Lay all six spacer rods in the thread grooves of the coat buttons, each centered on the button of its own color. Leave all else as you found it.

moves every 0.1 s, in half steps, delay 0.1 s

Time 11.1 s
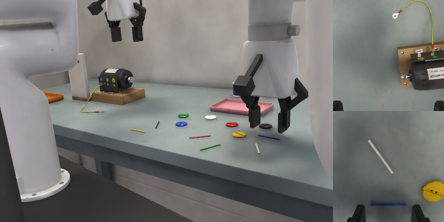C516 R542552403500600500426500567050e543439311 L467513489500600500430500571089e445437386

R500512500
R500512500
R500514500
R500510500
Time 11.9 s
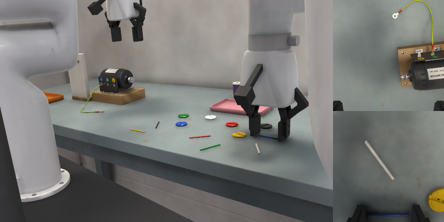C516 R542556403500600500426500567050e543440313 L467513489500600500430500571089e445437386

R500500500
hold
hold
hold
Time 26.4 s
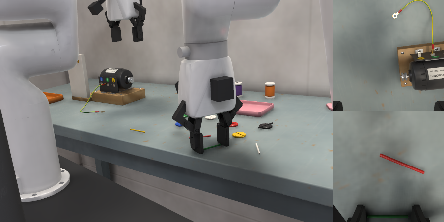C516 R513557396500600500590500544050e533439309 L467513489500600500430500571089e444437386

hold
R500502500
hold
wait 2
R500490500
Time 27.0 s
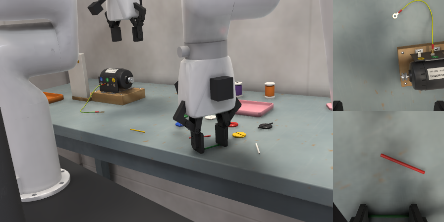C516 R512556396500600500590500544045e533439309 L467513489500600500430500571089e444437386

R501480503
R497472520500508500500
R493474538500520500500
R487478565500530500500e478520538
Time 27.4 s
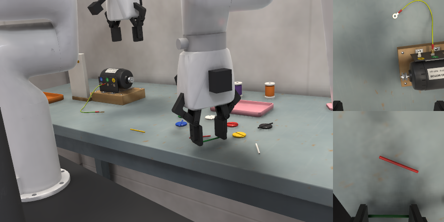C516 R512553398500600500591500541045e534439308 L467513489500600500430500571089e444437386

R483480588500534500500
R480484608500536500500
R480490615500538500500
R477494620500538500500
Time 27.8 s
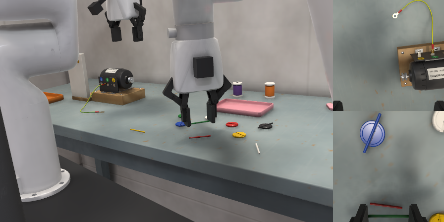C516 R509549416500600500598500518045e529444318 L467513489500600500430500571089e445437386

R478500618500538500500
R480508615500538500500
R482512604500536500500
R483516584502532501500
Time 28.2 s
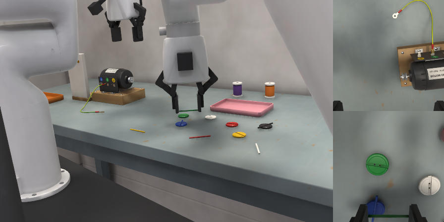C516 R504550441500600499599500489045e523465340 L467513489500600500430500571089e445437386

R488516561502526501500
R495510535503516499500
hold
hold
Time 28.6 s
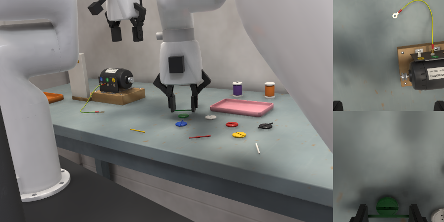C516 R502553449500600499597500476045e522475346 L467513489500600500430500571089e445437386

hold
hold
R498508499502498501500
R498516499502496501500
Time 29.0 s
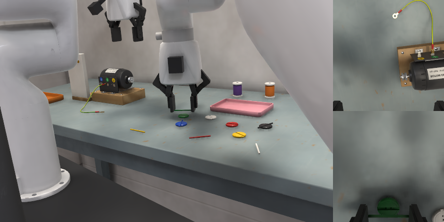C516 R502553449500600500597500477045e522475346 L467513489500600500430500571089e444437386

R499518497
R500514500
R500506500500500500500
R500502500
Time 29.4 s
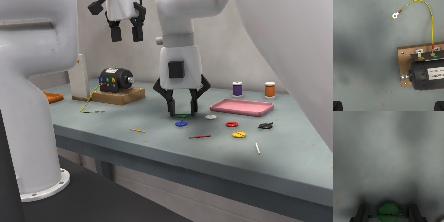C516 R502556449500600500598500478045e522475346 L467513489500600500430500571089e444437386

hold
hold
R500500500500500500505
hold
hold
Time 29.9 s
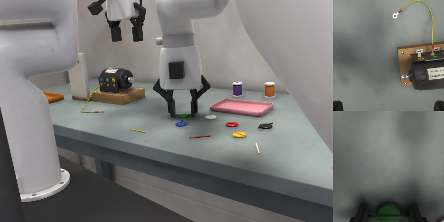C516 R502556449500600500598500478048e522475346 L467513489500600500430500571089e444437386

hold
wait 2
R500490500
R501480498
R502472485500496500500
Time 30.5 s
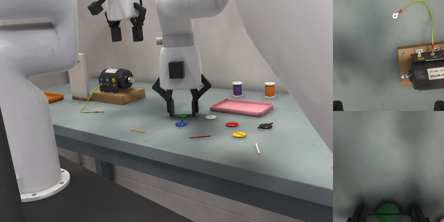C516 R502555449500600500598500478050e522475346 L467513489500600500430500571089e444437386

R506474468500490500500
R510480438500484500500
R514480417500482500500
R519486398500482500500
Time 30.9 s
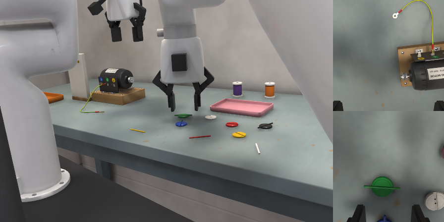C516 R504550441500600501599500486050e523466340 L467513489500600500430500571089e444437386

R519498391498482499500
R516508392498482499500e512434425
R515514401498482499500
R516520422498484499500
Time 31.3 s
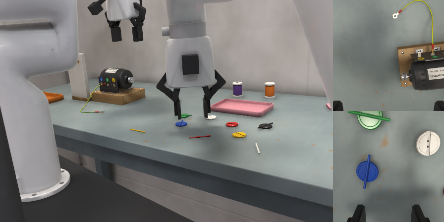C516 R507549420500600501600500498050e526449325 L467513489500600500430500571089e444437386

R514522447500488500500
R504518472499492502500
hold
hold
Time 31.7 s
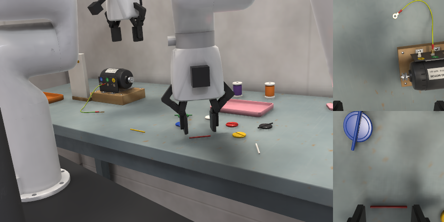C516 R509553411499600501600501506050e528444318 L467513489500600500430500571089e444437386

R500500500498500499500
hold
hold
R500508500
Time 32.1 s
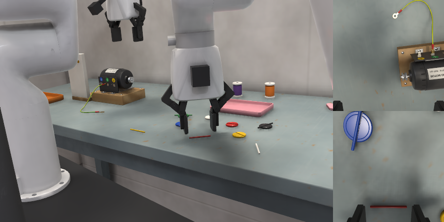C516 R509553411500600500600500506050e528444318 L467513489500600500430500571089e444437386

R502516501
R500518500
R500512500
R500508500
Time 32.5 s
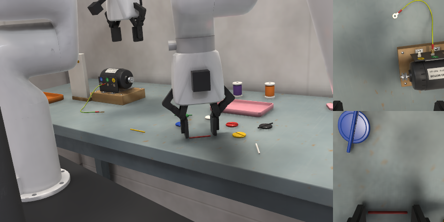C516 R509555411500600500600500506050e528445319 L467513489500600500430500571089e444437386

R500510500
hold
hold
hold
hold
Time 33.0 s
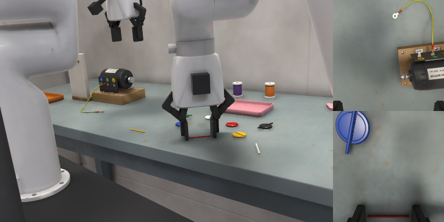C516 R509557411500600500600500506050e527445320 L467513489500600500430500571089e444437386

R500502500500500500493
hold
hold
R501502498
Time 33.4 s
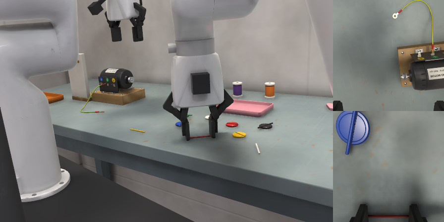C516 R509556411500600500600500506045e527445320 L467513489500600500430500571089e444437386

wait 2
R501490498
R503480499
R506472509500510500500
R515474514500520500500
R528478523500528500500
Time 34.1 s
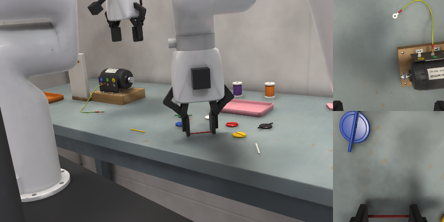C516 R510553412500600500600500502045e528444318 L467513489500600500430500571089e444437386

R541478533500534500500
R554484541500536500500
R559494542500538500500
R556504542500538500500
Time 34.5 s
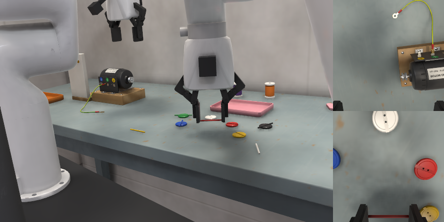C516 R518549418500600500598500479045e529446322 L467513489500600500430500571089e444437386

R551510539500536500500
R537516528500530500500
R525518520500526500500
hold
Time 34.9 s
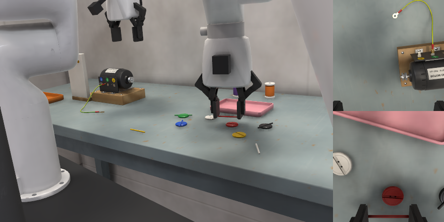C516 R528551425500600500590500457045e530450327 L467513489500600500430500571089e444437386

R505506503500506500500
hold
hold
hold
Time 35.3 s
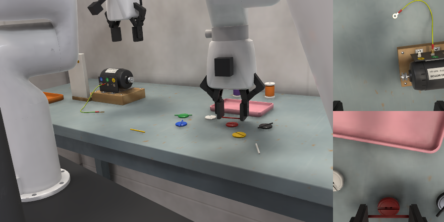C516 R529552426500600500588500452045e530450328 L467513489500600500430500571089e444437386

hold
R498508499
R498516499
R498520499
R500514500
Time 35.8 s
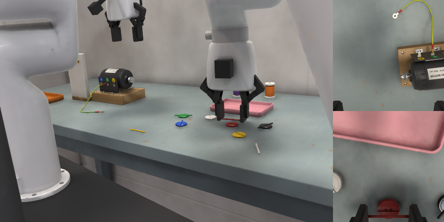C516 R528555426500600500588500453045e530451328 L467513489500600500430500571089e444437386

hold
hold
hold
hold
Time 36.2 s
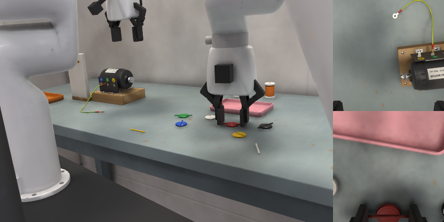C516 R529556426500600500588500452045e530451329 L467513489500600500430500571089e444437386

R500500500500500500505
hold
hold
hold
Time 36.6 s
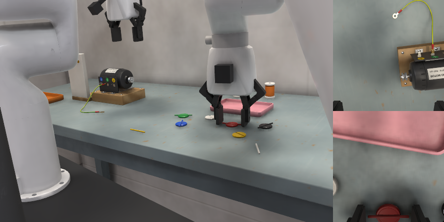C516 R529556426500600500588500452050e530451329 L467513489500600500430500571089e444437386

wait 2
R500490500
R497480501
R482474503501502498500
R463476503500504500500
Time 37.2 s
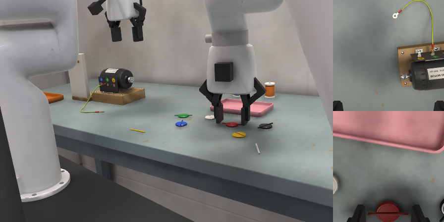C516 R528553426500600500588500452050e529450327 L467513489500600500430500571089e444437386

R431482501500506500500
R410480505500510500500
R389486504500510500500e460512501
R382494504500510500500
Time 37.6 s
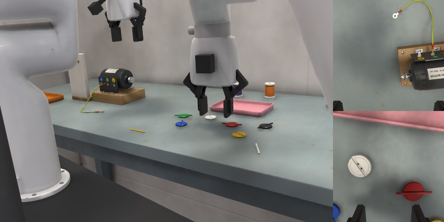C516 R514549426500600500585500448050e524451327 L467513489500600500430500571089e444437386

R384498505500510500500
R383502507500510500500
R385510503500510500500
R392516503500510500500
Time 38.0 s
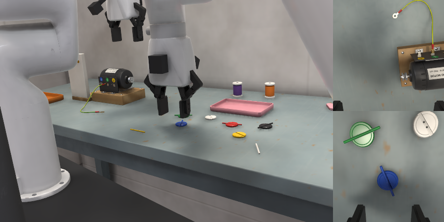C516 R491549428500600500581500442050e516457329 L467513489500600500430500571089e444437386

R420520504500508500500
R446520504500506500500
R471514501500504500500
hold
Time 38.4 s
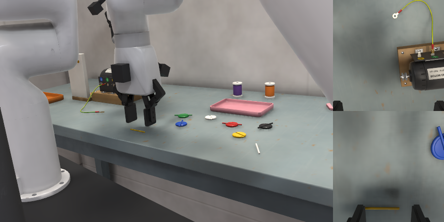C516 R477552428500600500578500438050e512461332 L467513489500600500430500571089e445437386

hold
R502500501
hold
R500504500
R502512501
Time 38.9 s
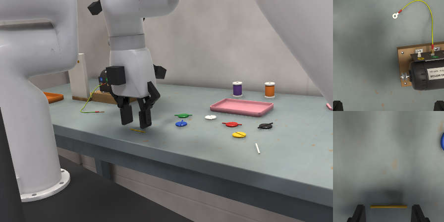C516 R475553428500600500578500437050e511462332 L467513489500600500430500571089e444437386

R504518500
R502518501
R502510501
R500508500
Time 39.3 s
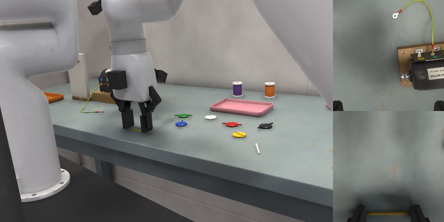C516 R475556428500600500578500437050e511463333 L467513489500600500430500571089e444437386

hold
R500504500
hold
hold
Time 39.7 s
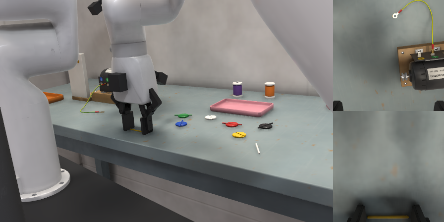C516 R475557428500600500578500437050e511463333 L467513489500600500430500571089e444437386

R500502500500500500494
hold
R500502500500500500493
hold
hold
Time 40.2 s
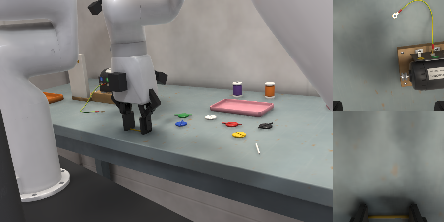C516 R475556428500600500578500437044e511463333 L467513489500600500430500571089e444437386

hold
R500492500500500500496
R503480499500500500508
R515472495500504500500
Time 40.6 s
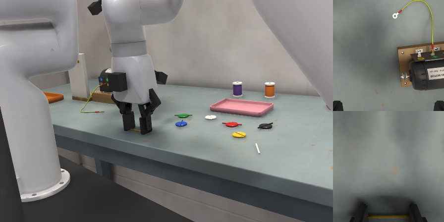C516 R475556428500600500578500437044e511463333 L467513489500600500430500571089e444437386

R531474489500510500500
R556482478498514499500
R574480473500518500500
R591480472500520500500
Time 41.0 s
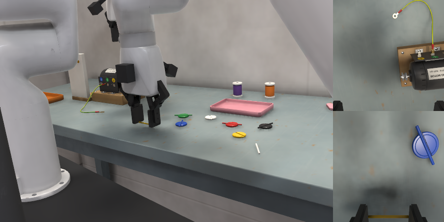C516 R485550425500600500572500431045e515456328 L467513489500600500430500571089e444437386

R597488466500520500500
R596494463498518499500
R599496463500518500500
R602500465500520500500e528470466
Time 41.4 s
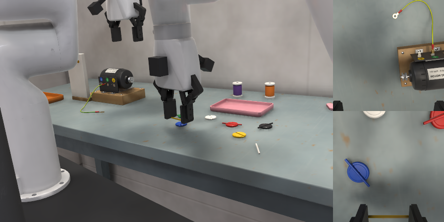C516 R504548418500600500562500422045e522447321 L467513489500600500430500571089e444437386

R601504464500520500500
R589508466500518500500
R585514470498518499500
R570518475498518499500
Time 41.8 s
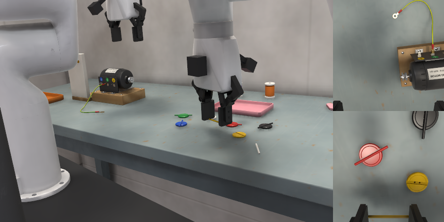C516 R521550412500600501553500415045e526443316 L467513489500600500430500571089e444437386

R546516484500514500500
R522510490
hold
hold
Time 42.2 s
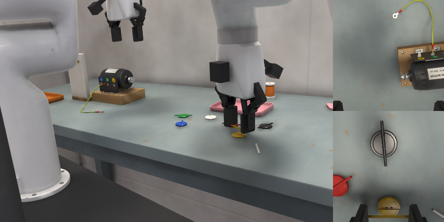C516 R529552409500600500546500411045e529442315 L467513489500600500430500571089e444437386

hold
hold
R500510500
R500518500500502500500
R500520500
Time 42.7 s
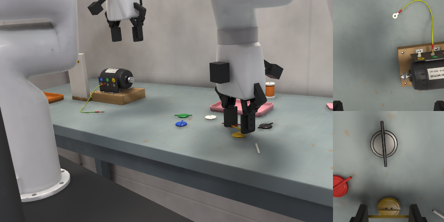C516 R529553409500600500546500411045e529442315 L467513489500600500430500571089e444437386

R500512500
hold
R500502500
hold
